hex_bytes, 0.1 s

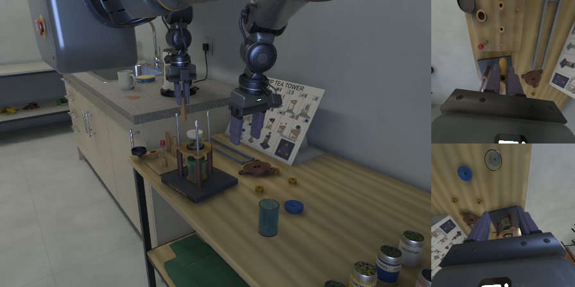R 68 303 787, -11 98 13, -79 -1 -61, 58. L -122 300 1134, 0 100 1, 92 0 39, 17. Base. Camera 1312, -1 38 93, 100 2 0

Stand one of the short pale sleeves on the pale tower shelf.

80080080080080080060F74F83B747800800800E53800800800
